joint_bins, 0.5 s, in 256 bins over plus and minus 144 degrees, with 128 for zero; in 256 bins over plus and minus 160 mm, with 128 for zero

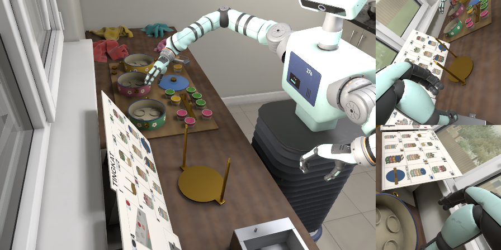R joints 65 82 -65 97 126 -19 -43, 599 -280 163, 44 17 -88, 56 71 42, 81, tips 13 -10 103, 18 89 104, 3 90 105. L joints -6 68 55 123 148 -115 19, 316 399 274, 6 -7 -100, -70 71 -9, 38, tips 13 -14 104, 18 -65 105, 4 -65 105. Torso joints 221. Base. Camera 781 778 796, -24 -74 -62, -96 27 5

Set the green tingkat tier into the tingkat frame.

125 130 130 128 136 125 131 255 128 128 128 128 128 128 128 128 128 128 128 128 128 128 128 128 119 128 128 128 128 128 128 128 128 128 128 128 128 128
